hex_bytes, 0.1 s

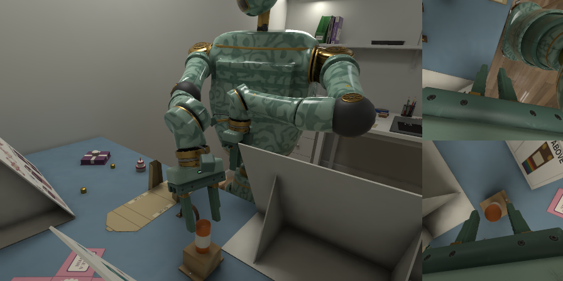R -2 332 425, 19 95 -24, -82 2 -57, 51. L 91 341 714, -1 100 0, 55 1 83, 20. Base. Camera 454, 1 34 94, 100 -4 0

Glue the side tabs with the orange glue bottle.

7D180788D80680A8019DF800800800800800800D10800800800
